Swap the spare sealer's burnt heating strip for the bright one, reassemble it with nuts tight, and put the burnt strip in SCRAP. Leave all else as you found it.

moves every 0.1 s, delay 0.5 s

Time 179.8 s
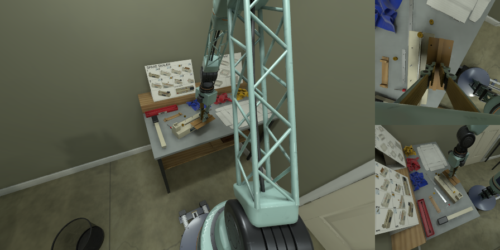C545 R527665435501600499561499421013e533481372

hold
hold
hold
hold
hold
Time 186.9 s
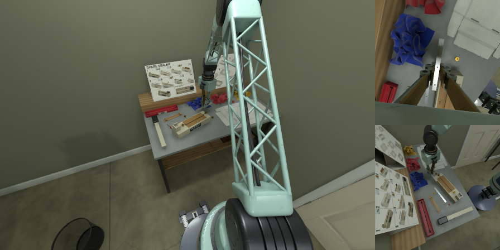C545 R536667478500600501561501421015e540500389

R482505456
R485507462
R490508473
R493506484
R497504494
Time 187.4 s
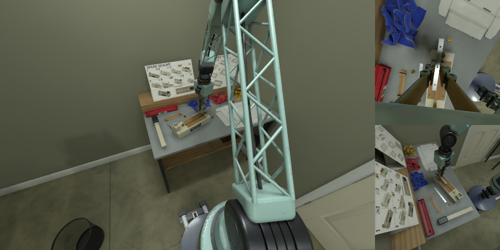C545 R527665453500600502561501421015e533487378

hold
R501500500
hold
hold
R500501500
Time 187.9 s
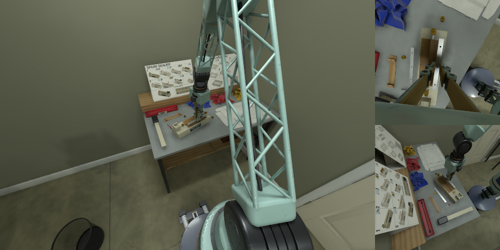C545 R520668438500600501561500421015e529484374

R499502500
R499504500
R500505500
R501505500
R500505500
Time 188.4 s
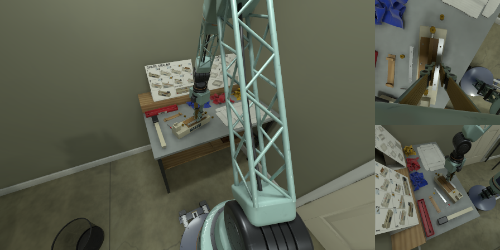C545 R520669438500600500561500421015e529485375

R500506500
R500506500
R500506500
R500505500
R500503500
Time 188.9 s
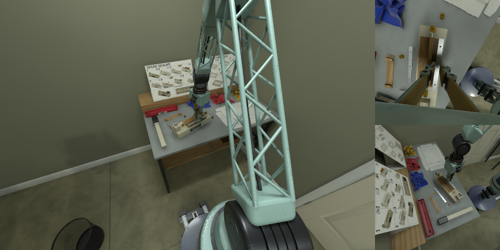C545 R520671438500600500561500421015e529486376

hold
R500500500
hold
R500500500500500500510
R500500500500500500506
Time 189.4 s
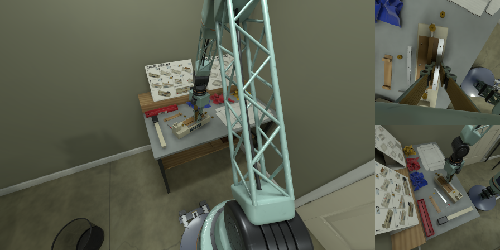C545 R520674438500600500561500421015e529488378

hold
hold
hold
hold
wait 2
R500497500
